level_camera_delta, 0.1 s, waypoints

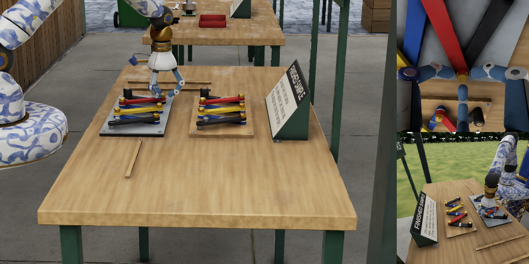R -113 596 2015, 0 100 0, 48 0 88, 31, tips 0 -24 132, 20 12 133, -20 12 133. Base. Camera 1491, 0 34 94, 100 0 0

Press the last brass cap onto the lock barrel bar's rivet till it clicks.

R500492500500500500501t500499500i500500500m500500500 B500501500
